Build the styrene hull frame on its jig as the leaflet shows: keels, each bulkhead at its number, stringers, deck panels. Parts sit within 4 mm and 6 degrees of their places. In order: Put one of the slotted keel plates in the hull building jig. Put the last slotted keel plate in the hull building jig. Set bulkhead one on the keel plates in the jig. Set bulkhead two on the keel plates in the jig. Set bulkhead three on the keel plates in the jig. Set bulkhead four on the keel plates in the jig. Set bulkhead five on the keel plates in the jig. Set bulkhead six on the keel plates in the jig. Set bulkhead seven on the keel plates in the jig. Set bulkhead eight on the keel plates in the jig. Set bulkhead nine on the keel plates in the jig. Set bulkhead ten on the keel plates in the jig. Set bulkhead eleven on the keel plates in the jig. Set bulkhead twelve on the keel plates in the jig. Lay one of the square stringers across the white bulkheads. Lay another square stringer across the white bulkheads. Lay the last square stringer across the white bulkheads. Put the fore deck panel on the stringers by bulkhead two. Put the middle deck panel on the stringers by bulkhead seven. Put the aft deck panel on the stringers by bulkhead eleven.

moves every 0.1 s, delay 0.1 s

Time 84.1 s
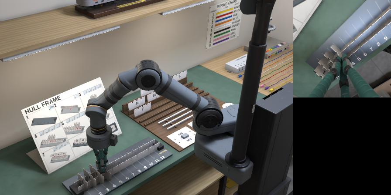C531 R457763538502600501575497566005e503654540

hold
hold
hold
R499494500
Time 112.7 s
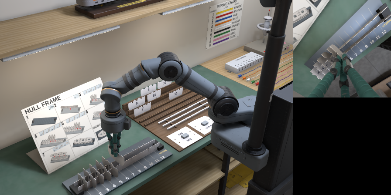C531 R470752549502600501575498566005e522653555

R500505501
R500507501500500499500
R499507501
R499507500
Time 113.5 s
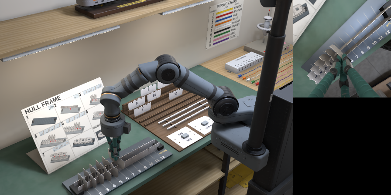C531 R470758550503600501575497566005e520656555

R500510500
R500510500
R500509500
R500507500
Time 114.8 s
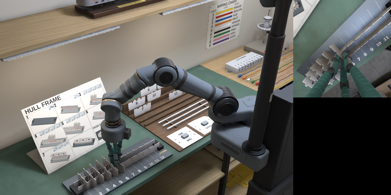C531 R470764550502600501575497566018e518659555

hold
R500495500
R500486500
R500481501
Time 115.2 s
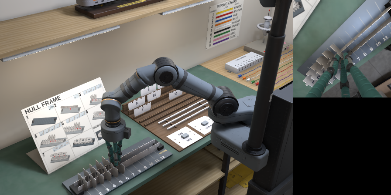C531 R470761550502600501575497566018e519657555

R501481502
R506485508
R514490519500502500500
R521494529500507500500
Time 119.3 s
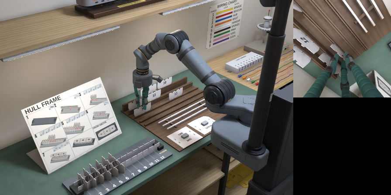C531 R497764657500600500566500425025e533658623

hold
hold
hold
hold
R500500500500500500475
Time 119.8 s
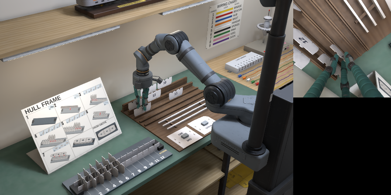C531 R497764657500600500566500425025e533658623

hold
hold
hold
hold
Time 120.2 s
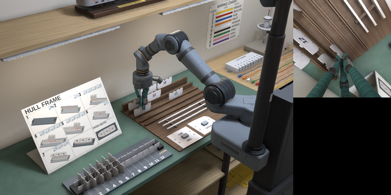C531 R497764657500600500566500425007e533658623

hold
hold
hold
R499495501
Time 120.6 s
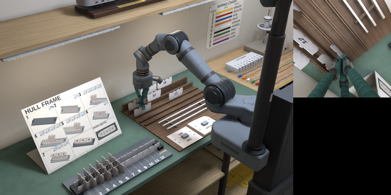C531 R497764657500600499566499425006e533658623

R499487501
R501482499
R505482495
R513486484500499500500
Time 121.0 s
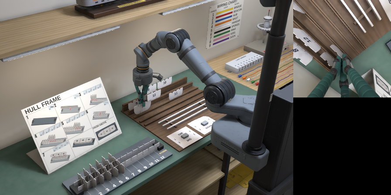C531 R498758656499600500566500425005e536653621

R522491472500497499500
R525495463500493499500
R523496460500488499500
R519497461500484499500
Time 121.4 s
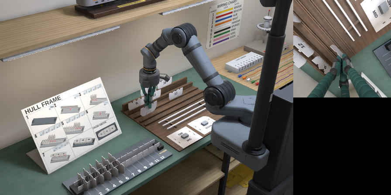C531 R509755640499600501576501434005e542643610

R515497463499482499500
R511497463499481498500
R507497462499481499500
R501498461500481499500
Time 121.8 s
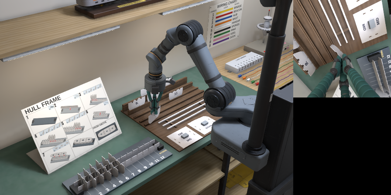C531 R513754626500600500589500455005e545637600

R495498461500482499500
R490497462500482499500
R487497463499482499500
R485498464499482500500e494501477
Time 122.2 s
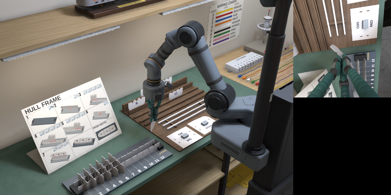C531 R509752609501600500598499481005e544635589

R483498465499481500500
R482498465500481500500
R481498466500482500500
R480498467499482500500
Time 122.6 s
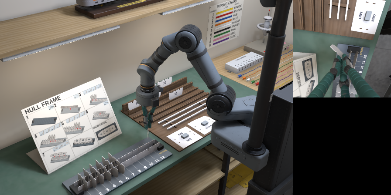C531 R502752594501600501600499510005e541636580

R480498467499482500500
R479498467500482501500
R479498467500482501500
R479498467500482500500
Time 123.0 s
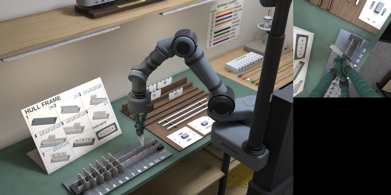C531 R493751580501600501593499536005e537638572

R478498468500481500500
R478499468499482500500
R479499468499484500500
R480500470500488501500
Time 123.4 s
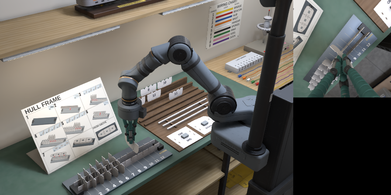C531 R483750566502600501580498560005e531642565

R482501473500492501500
R486503478
R490506485
R494506493
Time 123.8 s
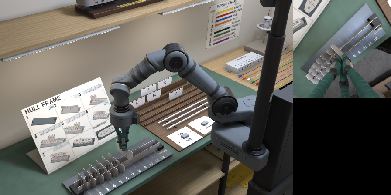C531 R477752556502600501576498565005e527647559

R498503497
hold
hold
hold
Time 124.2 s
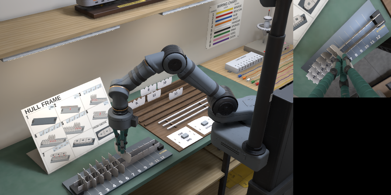C531 R477752555501600501576499565005e526647559

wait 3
R499501501500499499500
R498502501
R498504501500500499500
R500506500
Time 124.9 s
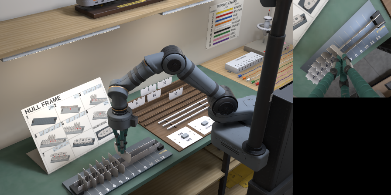C531 R476753555502600501575498566005e525649559

R500508500
R500509500
R500510500
R500510500
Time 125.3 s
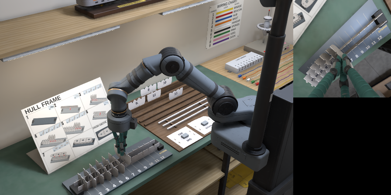C531 R476757555503600501575497566005e524650559

R500510500
R500510500
R500510500
R500509500
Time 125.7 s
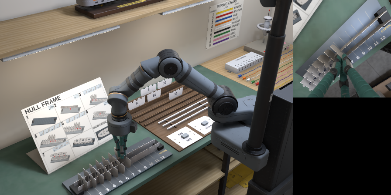C531 R476761555503600501575497566005e522652559

R500506500
R500504500
hold
R500501500
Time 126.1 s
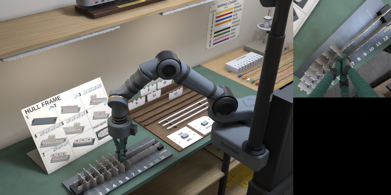C531 R476763555502600501575497566005e521653559

hold
hold
R499501500500500500512
hold
hold
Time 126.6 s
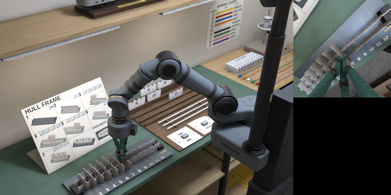C531 R476764555503600501575497566014e521653559

hold
hold
hold
R500495500
R501487500
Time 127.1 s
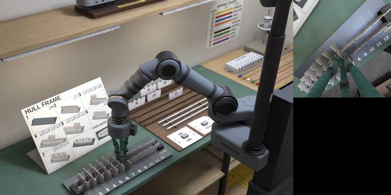C531 R476763555502600501575498566018e521653559

R501482501e508492498
R501481501
R505484507
R512489518500501500500
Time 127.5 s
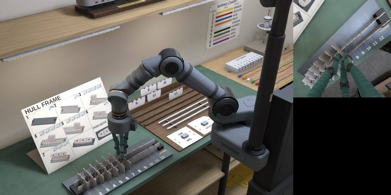C531 R477755556502600501575498566018e525649559

R520493531500505500500
R526495539500510499500
R528496542500513499500
R528497543500516500500
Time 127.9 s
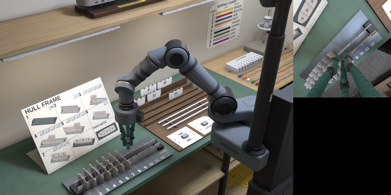C531 R486753570502600501582498558018e532642568

R529497544500518500500
R529497544500518500500
R527497545500518499500
R525498545500518499500e513495522
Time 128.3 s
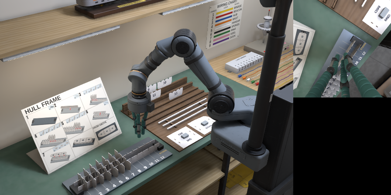C531 R499751591501600499595499531018e540636580

R523498547501518499500
R521497547501518500500
R518497549501518500500
R515498550500518500500
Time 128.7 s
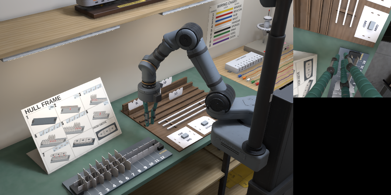C531 R508750612501600499600499504018e545635591

R512498550500518500500
R510497550500518500500
R507497551501518500500
R504497552501518500500
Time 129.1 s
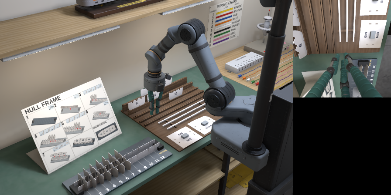C531 R513749634501600499597499477018e547637605

R500497552501518500500
R498497552501518500500
R496498551501518500500
R494498551500518501500
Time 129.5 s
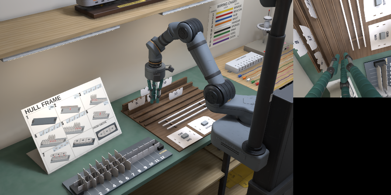C531 R512748654501600499589499454018e546643620

R492497551500518501500
R491497552501518501500
R490498549501515501500
R491498545501512501500
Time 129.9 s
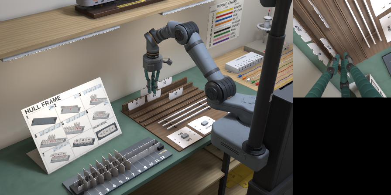C531 R509747676501600499573499432018e544654636

R492499540501507501500
R493501534501504501500
R494503525
R495505517
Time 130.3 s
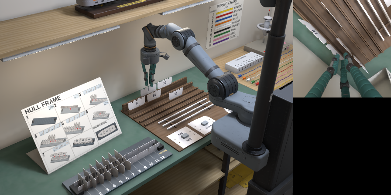C531 R506747693501600499566499425018e543667648

R497505510
hold
R499500501
hold
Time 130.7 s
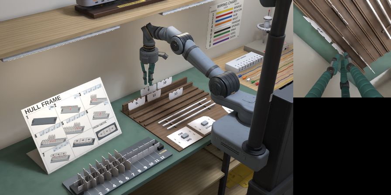C531 R505749695500600499566499425018e543670650

hold
R499505501500500500507
R499511500
R500515500
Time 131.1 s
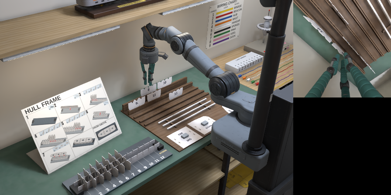C531 R505750695500600500566500425023e542671650

R500516500
R500513500
R500509500
R500505500
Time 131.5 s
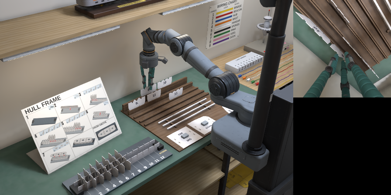C531 R505757695500600500566500425025e542673650

hold
hold
hold
R500500500501500500475
hold
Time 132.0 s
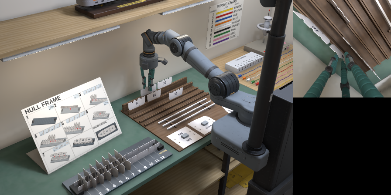C531 R505757695500600500566500425025e542673650

hold
hold
hold
hold
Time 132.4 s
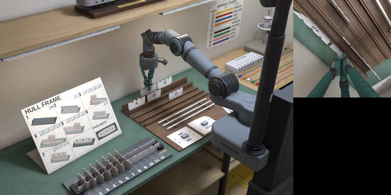C531 R505757695500600500566500425007e542672649

hold
hold
R499495501
R499486501
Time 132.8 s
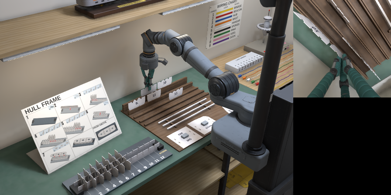C531 R505757695500600500566500425006e542672650

R500476500
R502470499
R509473490e504478488
R518482479e508465477
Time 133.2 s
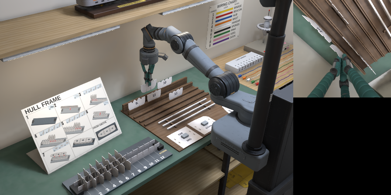C531 R507745694500600501566501425005e543665647

R522491465499497499500
R521498455500493499500
R516502450500488499500
R509503449499484498500
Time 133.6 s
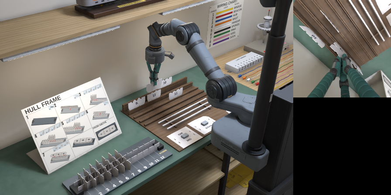C531 R514743679499600501571502430005e549648631

R505503450499483498500
R504503451499482499500
R503502451499481499500
R502502451499482499500
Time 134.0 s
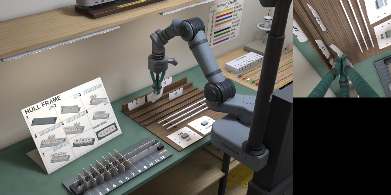C531 R517744657499600501587501451005e550639616

R500503451499482499500
R497503451499482499500
R494502451500482499500
R492502452500482499500
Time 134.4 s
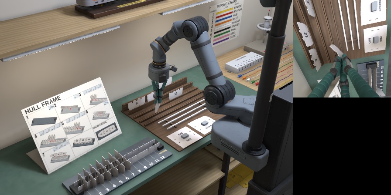C531 R516745633500600501598500480005e550634602

R490502452499481499500
R488503453499481499500e494498471
R485503454499482500500e493500471
R484502454500483500500
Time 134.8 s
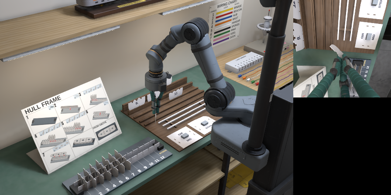C531 R512746615501600500600499505005e548633590

R482502455500482500500
R480502456499482500500
R478502456499482500500
R477502457500482500500
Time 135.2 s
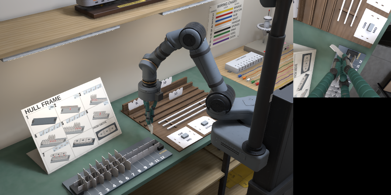C531 R502747594502600501594498535005e544634579

R476503458500481500500
R475502458499482500500
R475502460499484501500
R477503462499487501500
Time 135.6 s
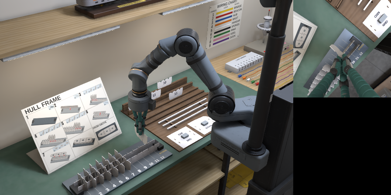C531 R493748577502600501583498556005e537638570

R480504466500491501500
R483505472500495501500
R487506479
R491507487499499500500
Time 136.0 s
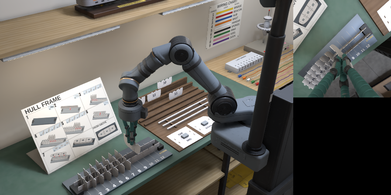C531 R485750564501600502576498565005e532642563

R495506493
hold
hold
hold
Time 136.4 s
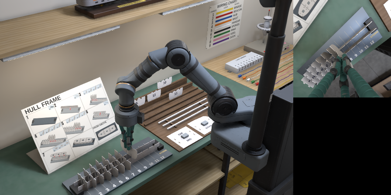C531 R483752561502600501575498566005e530644562

R500500500
hold
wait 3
R500501500
R499502499501500500500
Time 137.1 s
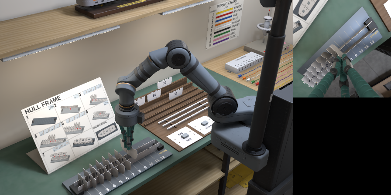C531 R483753561502600501575498566005e530644562

R499504499
R500506499
R500508500
R500509500
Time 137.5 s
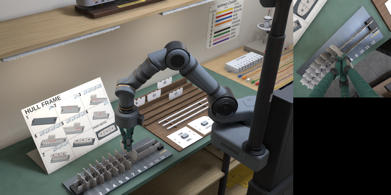C531 R483755561501600502575498566005e529645561

R500510500
R500510500
R500510500
R500510500
